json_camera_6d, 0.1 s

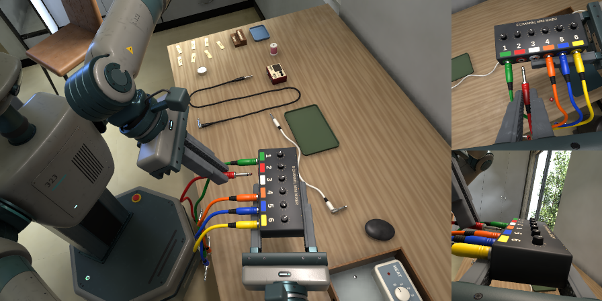R 98 74 581, 4 -82 58, 99 -6 -16, 70. L -11 42 591, 60 48 64, -4 82 -58, 11. Camera 1601, -14 -58 -80
{"right": {"position": [0.098, 0.074, 0.581], "rotation": [-0.165, -0.575, -0.802, 0.985, -0.061, -0.159], "gripper": 0.070}, "left": {"position": [-0.011, 0.042, 0.591], "rotation": [0.797, -0.322, -0.511, -0.040, 0.816, -0.577], "gripper": 0.011}}

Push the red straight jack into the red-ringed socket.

{"right": {"position": [0.098, 0.074, 0.580], "rotation": [-0.157, -0.574, -0.803, 0.987, -0.056, -0.152], "gripper": 0.060}, "left": {"position": [-0.011, 0.042, 0.591], "rotation": [0.798, -0.322, -0.510, -0.039, 0.816, -0.577], "gripper": 0.000}}
